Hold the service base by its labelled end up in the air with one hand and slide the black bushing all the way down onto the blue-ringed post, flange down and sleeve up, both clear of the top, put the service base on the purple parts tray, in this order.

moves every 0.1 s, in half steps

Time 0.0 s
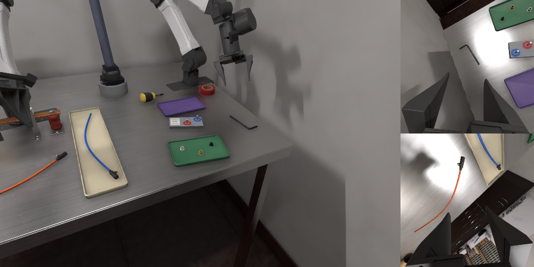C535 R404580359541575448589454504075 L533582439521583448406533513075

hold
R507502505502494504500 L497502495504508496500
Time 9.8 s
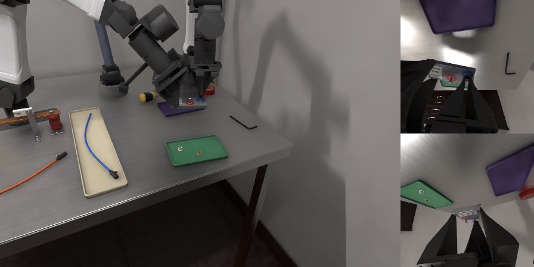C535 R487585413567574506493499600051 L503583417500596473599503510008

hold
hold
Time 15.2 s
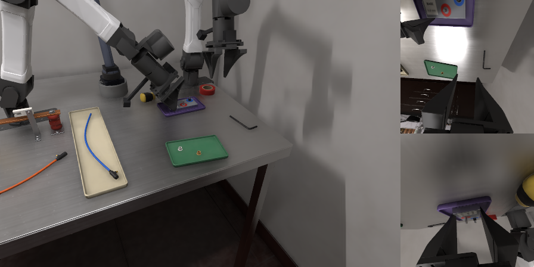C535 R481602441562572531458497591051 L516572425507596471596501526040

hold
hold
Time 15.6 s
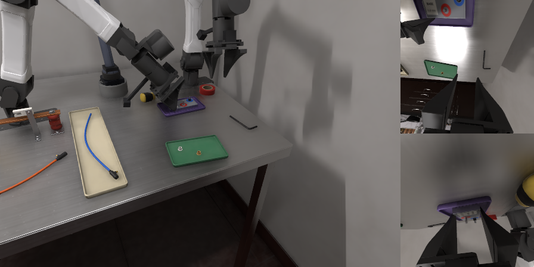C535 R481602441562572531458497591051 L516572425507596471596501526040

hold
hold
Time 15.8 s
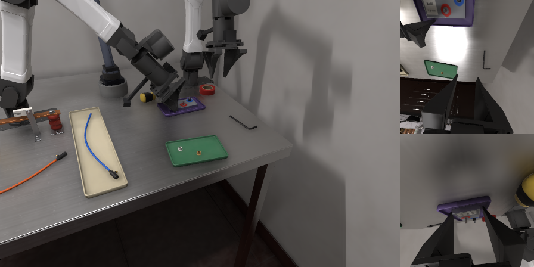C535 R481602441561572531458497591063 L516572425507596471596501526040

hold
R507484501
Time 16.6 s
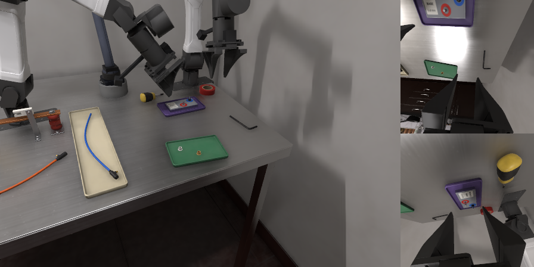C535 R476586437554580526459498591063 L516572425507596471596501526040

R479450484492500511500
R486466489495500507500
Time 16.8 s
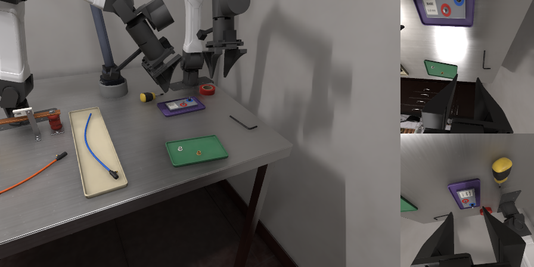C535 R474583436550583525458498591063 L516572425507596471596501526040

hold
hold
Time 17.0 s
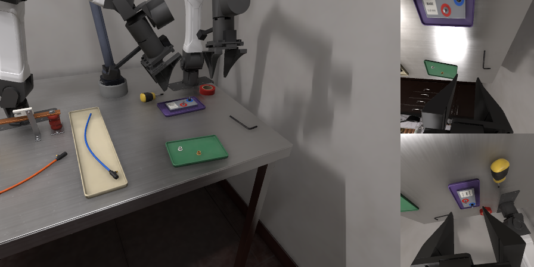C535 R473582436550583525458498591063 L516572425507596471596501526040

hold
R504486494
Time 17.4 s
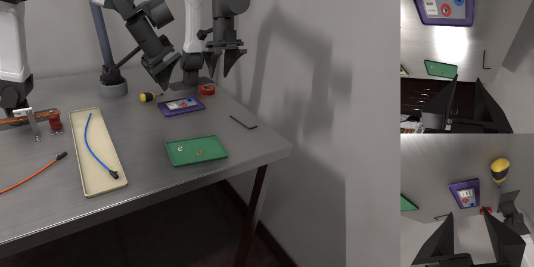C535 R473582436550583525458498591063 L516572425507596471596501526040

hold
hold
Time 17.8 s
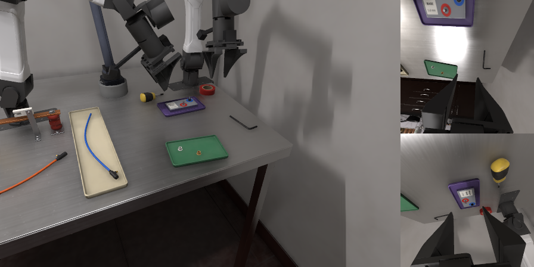C535 R473582436550583525458498591063 L516572425507596471596501526040

hold
hold
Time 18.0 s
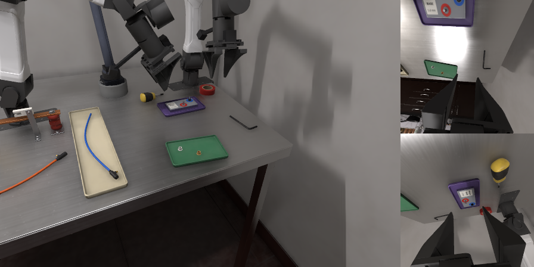C535 R473582436550583525458498591063 L516572425507596471596501526040

hold
hold
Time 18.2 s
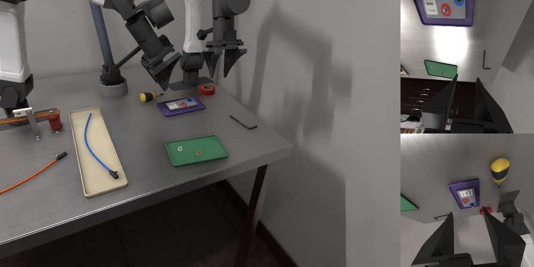C535 R473582436550583525458498591063 L516572425507596471596501526040

done
